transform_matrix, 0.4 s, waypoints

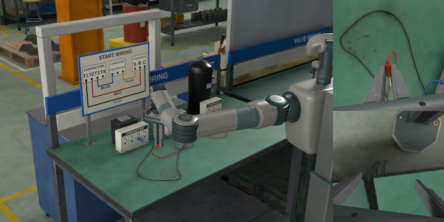R 343 -278 256, 0 0 -100, 0 100 0, 128. L 406 632 108, 0 -1 -100, 81 58 0, 14. Base. Camera -1347 1407 1066, 84 -39 -38, -42 -91 0
right matrix: -1.000 0.001 -0.002 0.343 0.001 1.000 0.001 -0.278 0.002 0.001 -1.000 0.256; gripper: 0.128
left matrix: -0.582 0.813 -0.001 0.406 0.813 0.582 -0.006 0.632 -0.004 -0.004 -1.000 0.108; gripper: 0.014
base: 0.000 0.000 0.000

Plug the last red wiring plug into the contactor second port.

right matrix: -1.000 0.001 -0.002 0.343 0.001 1.000 0.002 -0.279 0.002 0.002 -1.000 0.256
left matrix: -0.956 0.292 0.003 0.445 0.292 0.956 -0.002 0.653 -0.004 -0.001 -1.000 0.102; gripper: 0.000
base: 0.000 0.000 -0.001
